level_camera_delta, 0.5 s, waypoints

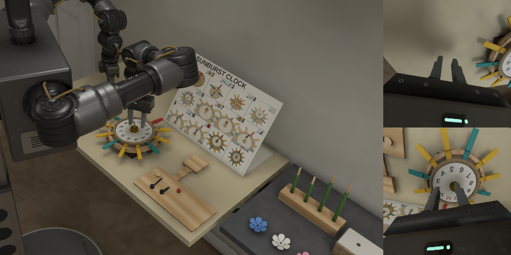R -96 1027 1264, 0 100 1, -97 0 26, 36. L -224 1041 1501, 0 100 0, 34 0 -94, 22. Base. Camera 1138, 6 63 77, 99 -10 0

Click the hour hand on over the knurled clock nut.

R551513389499405500497 L501499499500500500500 B500500500
